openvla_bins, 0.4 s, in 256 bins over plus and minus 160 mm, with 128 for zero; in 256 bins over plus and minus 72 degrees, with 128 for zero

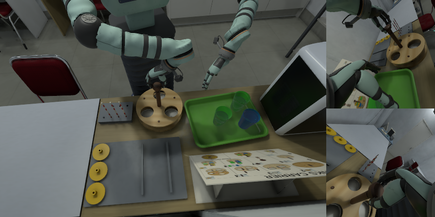R -27 -101 691, 4 52 85, -99 -10 11, 38, tips 13 13 105, 20 64 106, 6 64 106. L 217 -129 721, 4 52 85, 65 -66 37, 81, tips 13 10 103, 18 -89 104, 3 -89 105. Base. Camera 756, -4 -53 -85

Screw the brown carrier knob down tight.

128 128 129 131 171 197 62 130 151 120 127 117 125 127 117 124 128 128 128 128 128 128 255 128 128 128 128 128 128 128 128 128 128 128 128
